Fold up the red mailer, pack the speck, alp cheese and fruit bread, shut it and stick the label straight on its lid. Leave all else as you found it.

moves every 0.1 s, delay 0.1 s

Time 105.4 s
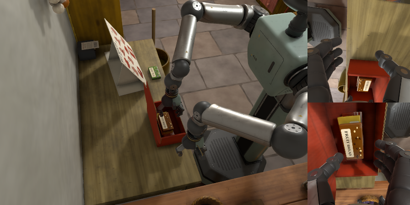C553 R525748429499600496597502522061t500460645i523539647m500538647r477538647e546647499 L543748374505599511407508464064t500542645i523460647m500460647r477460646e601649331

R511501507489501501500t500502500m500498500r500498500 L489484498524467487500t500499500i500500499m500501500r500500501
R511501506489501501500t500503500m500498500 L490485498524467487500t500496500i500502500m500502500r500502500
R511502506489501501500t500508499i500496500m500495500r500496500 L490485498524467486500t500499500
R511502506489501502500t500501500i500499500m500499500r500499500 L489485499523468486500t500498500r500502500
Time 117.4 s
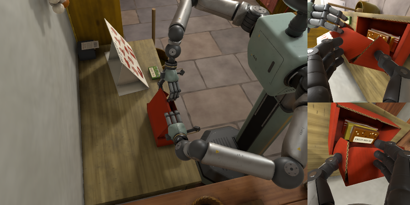C553 R522740448485587453566473430064t500457645i523539646m500539647r477538646e552662552 L527736405481550584527585455062t500541645i523461646m500461646r477461646e613686322

R514518501497496511500t500508501 L507514506492484496500
R514520501497496512500t500509501 L507517509487489497500
R513522502497496512500 L506519511483494497500
R511522501498496511500t500509500 L505520511481499498500i500501501e479493509
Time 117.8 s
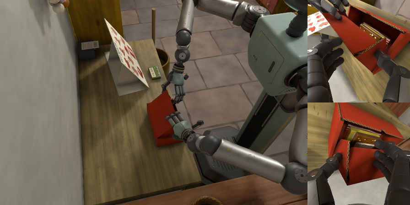C553 R527747449474583450572483433063t500458645i523539646m500539647r477538646e555668557 L530743407473565571537575445062t500541645i523460646m500461646r477461646e616686321

R509519501498496508500 L504518511481503499500e473488512
R507516500498496506500 L503516510482505499500e471490515
R505509499 L502510507488504499500
R503502498499498501500t500508499 Lt500497499i500501500
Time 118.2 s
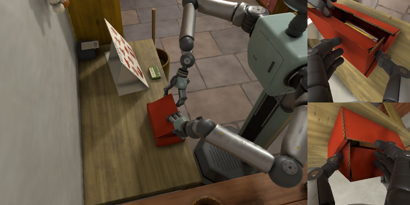C553 R528754450468579448576489436062t500459646i523539646m500539647r477540647e556673560 L531749409477581554536559428063t500542646i523458647m500461646r477461646e607682325

Lt500495499i500504500m500502500r500502500
Lt500494499i500505500m500503500r500503500
R503500499t500506499i500502500m500502500r500501500 L502503502
R505500504t500505499r500502500 L504505496t500497500i500505500m500501500r500501500
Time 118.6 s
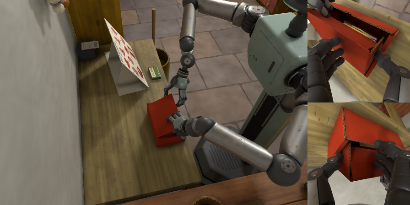C553 R528754450468579448577489436062t500460645i523539646m500539647r477540647e557673560 L531749409477581554536559427060t500541645i523456646m500463647r477463646e607682325

R507499511i500502500 L506507490499502500500t500499500i500504500m500498500r500498500
R507499515t500503499 L507508485t500504500i500504500m500496500r500496500
R505498516500501500500t500500499 L507509484t500506500i500505500
R505496516t500496500r500498500 L507513489t500506500i500507500
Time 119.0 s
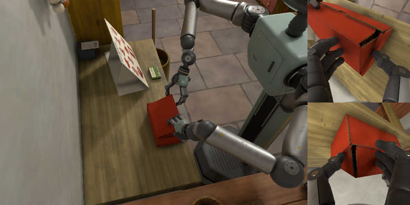C553 R531754456468579448577489437060t500463644i523540646m500540647r477542647e561673566 L533752404477581554535559427062t500540645i523453646m500460647r477461646e611683323

R503492516t500495501 L508517495t500503500i500509500
R502490515t500495501 L507518498i500510500
R501489515 L506517499i500511500
R499488514e509490511 L505516499i500511500
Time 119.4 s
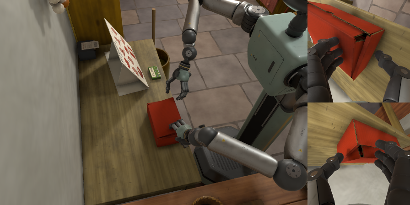C553 R532750463468579448576489436065t500458645i523540646m500540647r477541647e566672572 L535759402478581554535558427066t500543645i523456647m500459647r477460646e613686323

R498487513e508491511 L504514499i500510499
R497486512e509493509 L503513500i500509499
R497487511 L502512500
R498492507 L502508500
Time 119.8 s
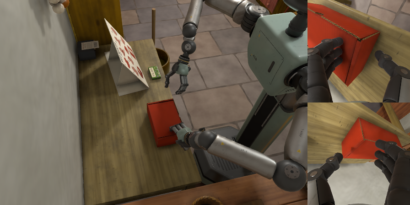C553 R530744468468579448576489436065t500458645i523540646m500540647r477541647e571668577 L536763402477581555534559427066t500543645i523461646m500458646r477457646e614688323

Li500505501r500502501
L502507501
Li500506501r500504501
Li500506501m500503500r500505501
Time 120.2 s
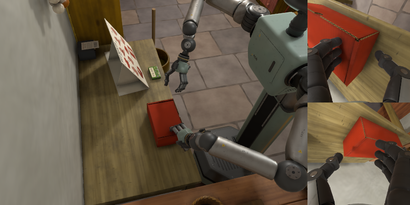C553 R530744469468579448576489437065t500458645i523540646m500540647r477541647e571668577 L536764402477580555534560428068t500543645i523459646m500457647r477455647e614688322

Lm500504500r500506500
R501499501 Lr500507500
Lm500504500
Lm500505500r500508500
R500499500
Lr500509500
Li500505501m500505500
R494491510498507498500 L502498501497501499500t500496500i500502500m500501500r500502500
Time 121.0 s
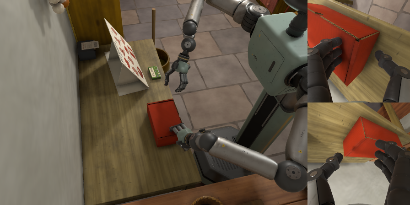C553 R530744469468579448576489436065t500458645i523540646m500540647r477541647e571668577 L536763402477580556534560428067t500543645i523460646m500458647r477457647e614688322

R483476527495519494500 L502484498497502499500t500493500i500501500m500500499r500501500
R476466540493527491500 L499472497493510501500t500490500i500500499m500499500r500499500
R475463542492529490500 L494469498488523505500t500488500i500499500m500499500
R473463542492530490500 L491476499485532508500t500488500
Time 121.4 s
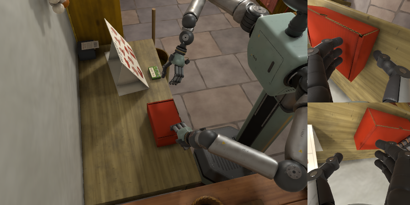C553 R522733481461579452552476418065t500458645i523540646m500541647r477541647e581665585 L535756400481583552524555420060t500536645i523461646m500458646r477457647e609682324

R471465542492530490500 L489484500483535508500t500495500i500501500m500501500r500501500e463470523
R470467543492530490500 L488488500482536508500t500498499i500505500m500505500r500505500
R469470543493531489500e502491501 L489489500483536508500t500499500i500501500m500501500r500501500
R468473543492532489500e497488497 L490489501483536509500t500495500i500504500m500504500r500504500e471468528
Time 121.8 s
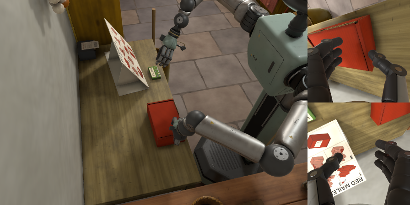C553 R507717503453580464501459409065t500458645i523540646m500541647r477541647e586662588 L530749400495594534465530411051t500529645i523463646m500460646r477459647e594670334

R465476544492533489500e493489494 L490490501482537509500t500496500i500506500m500506500r500506500e472464531
R464479545492533489500e488490491 L491490501482537509500t500496500i500509500m500510500r500509500e476467532
R463480545492533489500e483488488 L491490501483537509500i500511500m500511500r500511500e483464530
R464481543492533489500 L491491500483535509500i500511500m500512500r500512500
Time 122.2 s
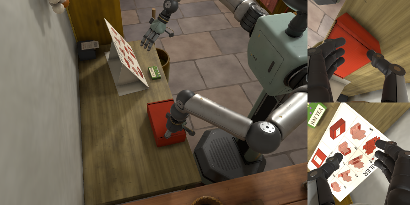C553 R491708524452585477450452428065t500458645i523540646m500541647r477541647e582658585 L525745400494599511419502441038t500524645i523470647m500468647r477467647e585654347

R464481543492533489500e477482480 L491491499483536509500i500505500m500505500r500511500
R463480542493533489500e477473475 L494493499487528506500i500504500m500505500r500505500
R463480542493533489500e475464467 L498496499494513503500t500499500i500501500m500501500r500501500
R471483534494526492500e478469469 Lt500494498i500503499m500503499r500501499
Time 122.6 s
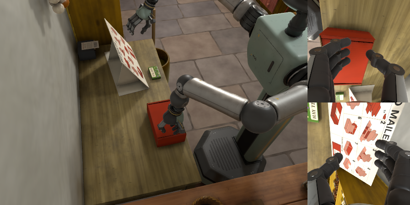C553 R477701541458590486418456463065t500458645i523540646m500541647r477541647e573646574 L522743400487599497404486477031t500524645i523477647m500475647r477476647e583647354

R487490516498512497500 Lt500500501i500501500m500501500r500502500
Lt500499500
R503499500501500501500 Lt500496499i500503500m500503500r500503500
R502499500 Lt500501500i500500501m500502500r500501500
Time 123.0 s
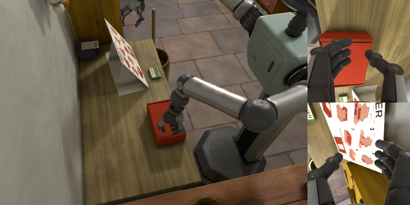C553 R471698548461592490411460479065t500458645i523540646m500541647r477541647e570643571 L521743399486599497404486478028t500522645i523478646m500476646r477477647e583647354

hold
Lt500503501i500499500
L502500498
L503499498
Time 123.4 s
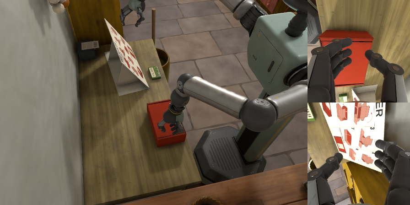C553 R471698548461591490411459479065t500458645i523540646m500541647r477541647e570643571 L521743400486599497404486478026t500523645i523478647m500478646r477478647e583647353

hold
hold
hold
hold
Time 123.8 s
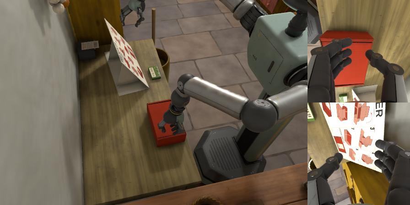C553 R471698548461591490411459479065t500458645i523540646m500541647r477541647e570643571 L522742399486599497404486477027t500523645i523478646m500478646r477478647e583646353

B505496500
B513490500
B522483500
B531477501
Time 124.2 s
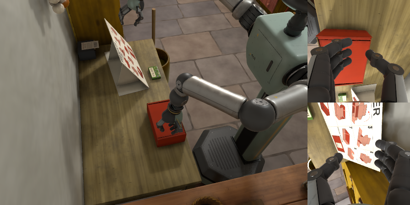C553 R466697550460591491411459479065t500458645i523540646m500541647r477541647e564643573 L517742401486599497404486477027t500523645i523478647m500478646r477478647e577647356

B538472501
B543468500
B548464500
B549463501
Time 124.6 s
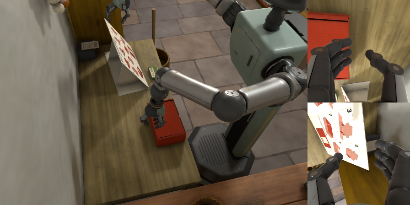C553 R441698561461591490411459478065t500458645i523540646m500541647r477541647e543643582 L492743412486599497404486477027t500523645i523478647m500478646r477478647e556647365

B548464501
B548465500
B545467500
B538471501
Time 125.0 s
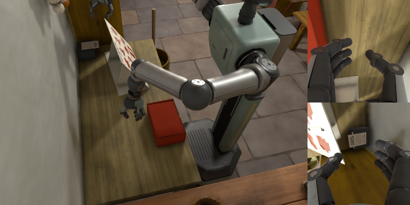C553 R417698571461591490411460478065t500458645i523540646m500541647r477541647e520643593 L469743423487599497404486477027t500523645i523478647m500478646r477478647e533646375

B532475501
B524482500
B516488500
B507495500
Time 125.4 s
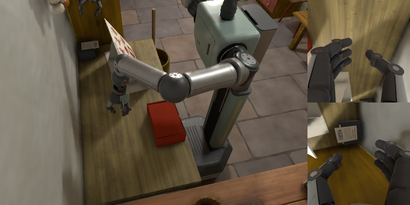C553 R407698576461591490411459478065t500458645i523540646m500541647r477541647e507643599 L459743427487599496404486477027t500523645i523478646m500478646r477478647e520646381

hold
hold
hold
hold
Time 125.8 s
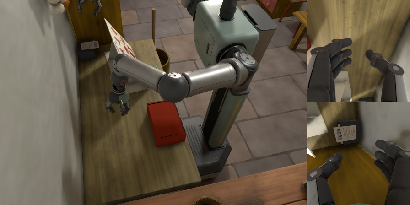C553 R408697575460591490411459478065t500458645i523540646m500541647r477541647e506643599 L459742427486599497404486477027t500523645i523478646m500478646r477478647e520646381

hold
hold
hold
hold
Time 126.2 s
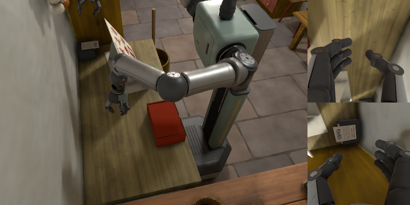C553 R407698576461591490411459478065t500458645i523540646m500541647r477541647e506643599 L458743427486599497404486477027t500523645i523478646m500478646r477478647e520647381

hold
Rt500506500i500508500m500508500r500508500
Rt500509501
Rt500506502i500508500m500508500r500508500
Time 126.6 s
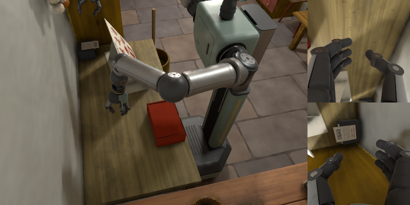C553 R407698576461591490411459478067t500461645i523546647m500546647r477546647e506643599 L459742427486599497404486477027t500523645i523478646m500478646r477478647e520646381

Rt500506502i500508500m500508500r500508500
Rt500506501i500508499m500508499r500508499
Rt500508501i500508499m500508499r500508499
Rt500509500i500508499m500508499r500508499
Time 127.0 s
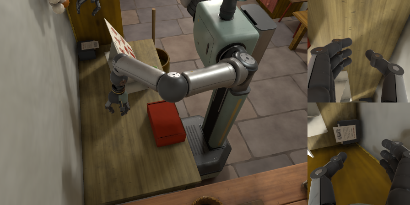C553 R407698576461591490411459478069t500468647i523554646m500555646r477555646e506643599 L459743427486599497404486477027t500523645i523478646m500478646r477478647e520647381

Rt500509500i500508499m500508499r500508499
Rt500509499i500508498m500508498r500508498
Rt500509500i500507499m500507499r500507499
Rt500509499m500505499r500505499
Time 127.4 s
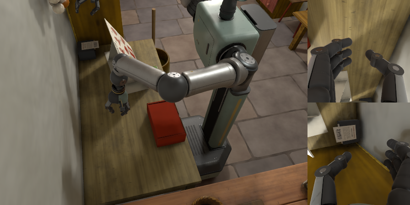C553 R407698576461591490411459478068t500478647i523564645m500564645r477564645e506643599 L459743427486599497404486477027t500523645i523478646m500478646r477478647e520647381

Rt500508499i500503500m500504500r500504500
Rt500509499i500503500m500503500r500503500
Rt500507499i500503500m500503500r500503500
R502498498t500505499i500503500m500503500r500503500
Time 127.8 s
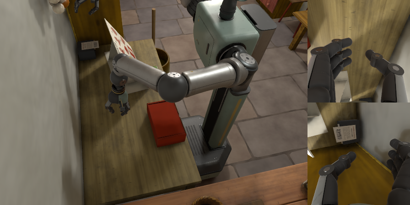C553 R407698576461591490411459478063t500488645i523569645m500569645r477569645e506643599 L459743427486599497404486477027t500523645i523478646m500478646r477478647e520647381

R503498498t500503499i500503500m500503500r500503500
Rt500502499i500503499m500503499r500503499
Ri500503499m500504499r500504499
Ri500503499
hold
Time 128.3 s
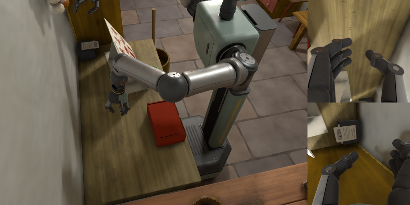C553 R407698575461591490411459478065t500491644i523573644m500574644r477574644e506643599 L459743427486599497404486477027t500523645i523478646m500478646r477478647e520647381

R501508500501500498500t500501500i500502500m500502500r500503500
R501526502502501494500i500502500m500502500e489500488
R501541504502502491500t500501500i500502500m500502500r500503500e485503484
R501544505502502491500t500501499i500502500m500503499r500504499
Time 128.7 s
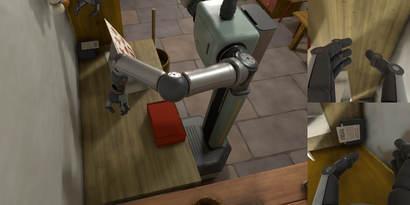C553 R407708577468594492408467479067t500491644i523575643m500576643r477577643e503643596 L459742427486599497404486477027t500523645i523478646m500478646r477478647e520647381

R501545505502502491500t500501499i500502499m500503499r500504498
R503544503502501492500t500501499i500503499m500503499r500504498
R505543502502500493500t500501499r500504498
R505542501502500493500m500502499r500502499
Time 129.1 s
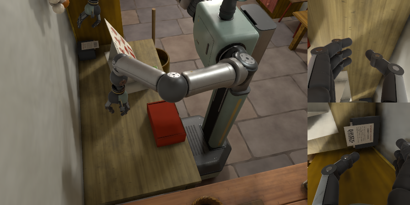C553 R408731579482598496404481480069t500493643i523578643m500579643r477583641e496650590 L459743427486599497404486477027t500523645i523478646m500478646r477478647e520647381

R505539500501500494500i500502500m500502500r500502500
R506536499501500496500m500502500r500501500
R508531500501500497500i500502500m500502500r500502500
R508525500501500498500t500498501i500503499m500503499r500503499
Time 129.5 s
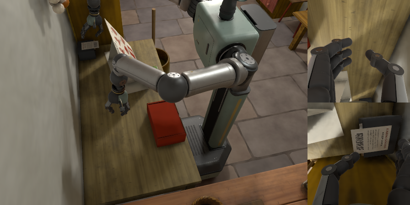C553 R410746579488599497403488479072t500493643i523581642m500582642r477585641e492658586 L458743427486599497404486477027t500523645i523478646m500478646r477478647e520647381

R508522501t500497502i500503499m500504499
R509522501500500499500i500503499m500504498r500504498
R507517501i500503499m500504498r500504498
R505507500i500503498m500505497
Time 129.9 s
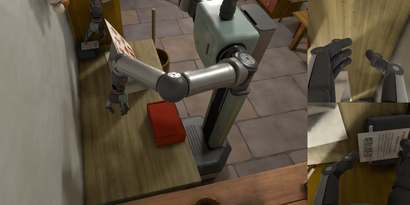C553 R413755580490599498403490479079t500490645i523585641m500587640r477590639e492662587 L459742427486599497404486477027t500523645i523478646m500478646r477478647e520647381

R503500499i500503498m500503498
Ri500503499m500503499
Ri500501500
R501502500498500500500i500501500
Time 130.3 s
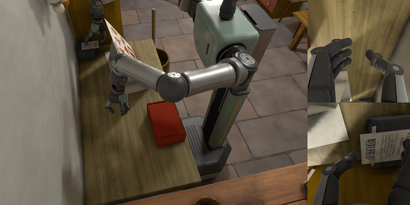C553 R413755580490599498403489479083t500490645i523588639m500591638r477591638e492663588 L459743427486599497404486477027t500523645i523478646m500478646r477478647e520647381

R500509501495500499500i500503499
R498513502493500499500m500501499
R496511501493501502500
R496507499495501504500
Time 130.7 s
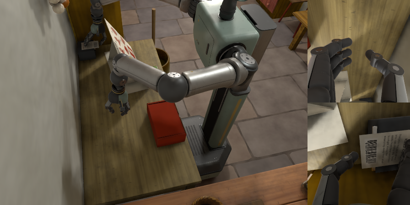C553 R411760580489599488403487481083t500490645i523591638m500591638r477591638e492667587 L458743427486599497404486477027t500523645i523478646m500478646r477478647e520647381

R496503499498501504500i500501499m500499500
R496499498499500504500
R497494497500500503500
R499491498501500501500i500499500
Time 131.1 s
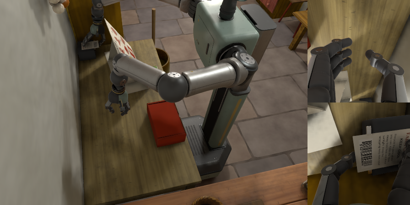C553 R409760580484598486403482482082t500490645i523592638m500590638r477591638e493668589 L459742427486599497404486477027t500523645i523478646m500478646r477478647e520647381

R499490498
R499490498502500501500
R499490498503500503500
R499491497502500504500
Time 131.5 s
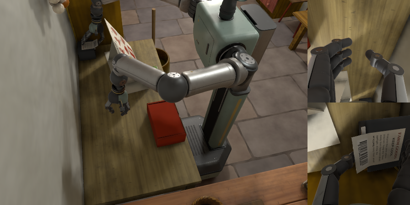C553 R408756579482598490404480481083t500490645i523590638m500590638r477591638e493666589 L458743427486599497404486477027t500523645i523478646m500478646r477478647e520647381

R499491497502500504500e502494501
R498492497502500503500
R500495498
hold
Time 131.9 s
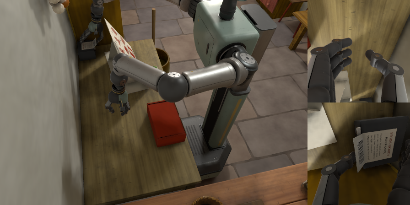C553 R407754579479597491405477481083t500490645i523590638m500590638r477591638e494663591 L459742427486599497404486477027t500523645i523478646m500478646r477478647e520646381

hold
hold
Ri500491505m500491505r500492505
Rr500493504
Ri500491505m500491505r500491505
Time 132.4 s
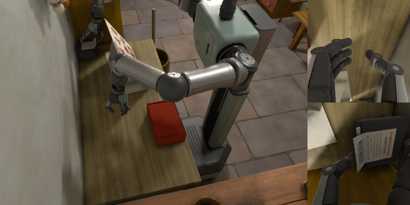C553 R407754579479597491405477481077t500490645i523584641m500585641r477586641e494663591 L459743427486599497404486477027t500523645i523478646m500478646r477478647e520646381

Ri500490505m500490505r500490505
Ri500490505m500490505r500490505
Ri500490504m500490504r500490504
Ri500490504m500490504r500490504
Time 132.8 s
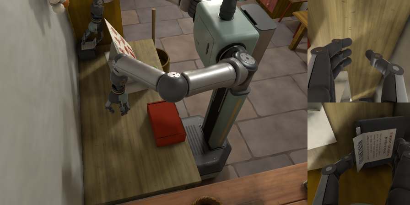C553 R407754579479597491405477481066t500490645i523574647m500574647r477575647e494663591 L459743427486599497404486477027t500523645i523478646m500478646r477478647e520646381

Ri500490504m500490504r500490504
Rt500501500i500490503m500490503r500490503
Rt500502499i500490503m500490503r500490503
Ri500490503m500490503r500490503
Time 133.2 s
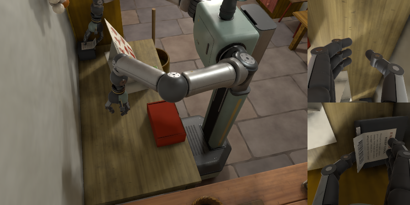C553 R407754579479597491405477481054t500491645i523562651m500562651r477563651e494663591 L459743427486599497404486477027t500523645i523478646m500478646r477478647e520646381

Rt500501499i500490502m500490502r500490502
R501498499501501500500t500499500i500490502m500490502r500490502
R500497499i500489502m500489502r500489502
R499496498501500500500i500489501m500489501r500489501
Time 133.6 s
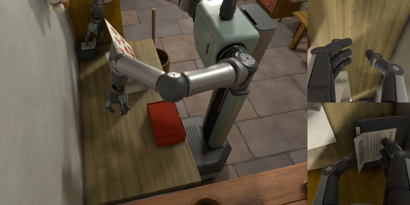C553 R406754579479597492404478481042t500491644i523550653m500550653r477551653e494663590 L459743427486599497404486477027t500523645i523478646m500478646r477478647e520646381

R498495498502499501500i500489501m500489501r500489501
R498495498502500501500i500489500m500489500r500489500
R499496498502500500500i500489500m500489500r500489500
R499496498i500490500m500490500r500489500
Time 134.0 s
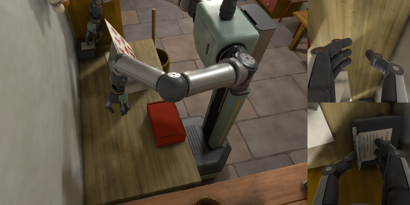C553 R405752578478597495405478480027t500491645i523535654m500535654r477536654e493663588 L459743427486599497404486477027t500523645i523478646m500478646r477478647e520646381

Ri500490499m500490499r500490499
Ri500490499m500490499r500490499
R502498499i500490499m500490499r500490499
Ri500490498m500490498r500490498
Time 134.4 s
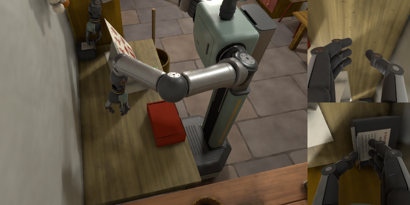C553 R404752578478598495405478480016t500491645i523524653m500524653r477525653e492662588 L459743427486599497404486477027t500523645i523478646m500478646r477478647e520646381

Ri500490498m500490498r500490498
Ri500491498m500491498r500490498
Ri500493498m500492498r500491498
Rt500501500i500495498r500494498
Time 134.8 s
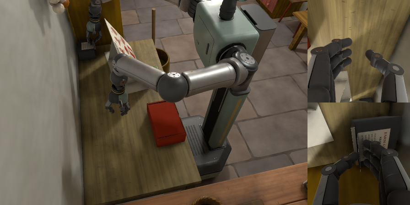C553 R404752578478598495405478480005t500491644i523514651m500513651r477513651e492662588 L459743427486599497404486477027t500523645i523478646m500478646r477478647e520646381

Rt500502498i500496498m500496498r500496498
Rt500503498i500497498r500497498
Rt500501499i500497498m500498498r500497498
Rt500498501i500497498m500498498
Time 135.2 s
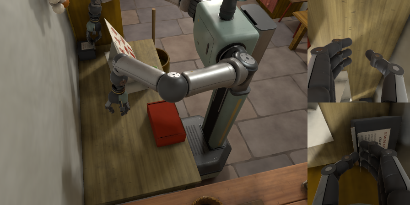C553 R404752578478598495405478480000t500492643i523510648m500510648r477509648e492662588 L459743427486599497404486477027t500523645i523478646m500478646r477478647e520646381

Rt500498502i500497498m500497498r500497498
Ri500497498m500497498
Ri500497498m500497498r500498498
Ri500497498m500497498r500498498
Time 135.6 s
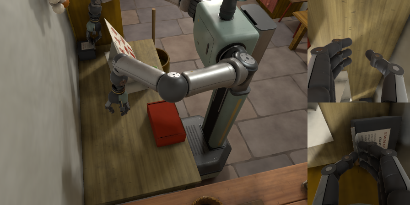C553 R404752578478598495405478480000t500490645i523506646m500507646r477506646e492662588 L459743427486599497404486477027t500523645i523478646m500478646r477478647e520646381

Rm500497498r500498498
Rt500507496i500496497r500496497
Rt500512493i500494497m500493497r500495497
Rt500515492i500492496r500494497
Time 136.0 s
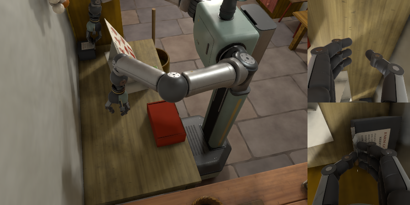C553 R404752578478598495405478480000t500491644i523505644m500507646r477504644e492662588 L458743427486599497404486477027t500523645i523478646m500478646r477478647e520646381

Rt500516491i500491496r500492496
Rt500516491i500491496r500491496
Rt500515491i500492496r500492496
Rt500514492i500496497m500494497r500497497
